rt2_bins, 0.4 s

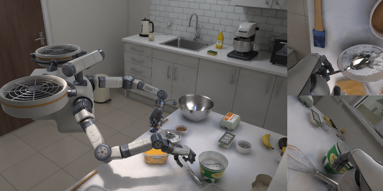R 586 -397 84, 32 -12 -94, 94 16 30, 38, tips 14 20 124, 23 73 125, 6 74 125, -10 40 66, -21 39 59. L 505 -69 83, -7 -93 -35, 36 -35 86, 21, tips 17 -22 106, 17 -72 108, 6 -43 74, -10 -40 66, -22 -40 59. Camera 235 -1384 975, 11 89 -44, 99 -12 1

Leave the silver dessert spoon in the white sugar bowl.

0 128 128 128 128 128 128 153 128 128 128 128 128 128 128 128 128 128 128 128 128 128 128 124 159 146 142 88 85 200 128 128 128 128 129 128 128 128 128 128 128 128 128 128 128
